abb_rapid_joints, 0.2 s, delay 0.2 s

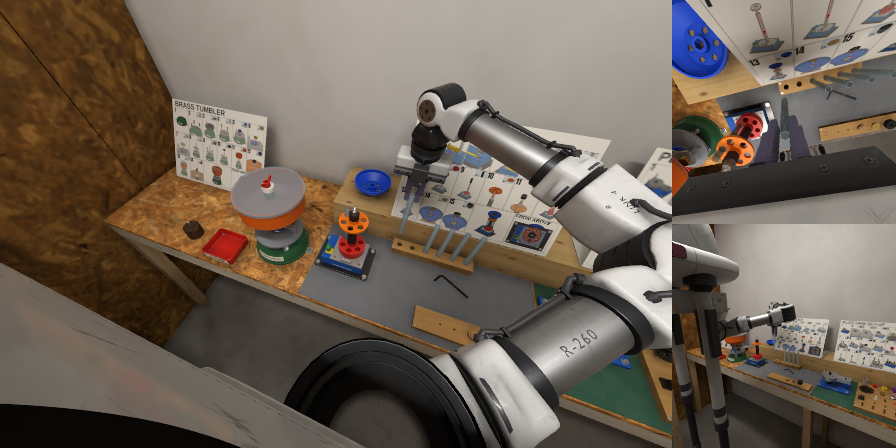R joints 51 102 -84 104 102 -93 53, 730 17 245, 1 -1 -100, 1 -100 1, 14. Torso joints 665. Base. Camera 241 29 670, 60 24 -77, 37 -93 0
MoveAbsJ [51.0,101.8,-83.7,104.0,102.3,-93.2,53.4], vmax, fine, tool0;
g_MoveTo 14.2;
Set_torso [665.0];
Set_base [0.0,0.0,0.0];

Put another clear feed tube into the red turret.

MoveAbsJ [44.8,108.3,-77.3,101.9,110.4,-97.9,60.0], vmax, fine, tool0;
g_MoveTo 9.4;
Set_torso [663.6];
Set_base [0.0,0.1,0.0];
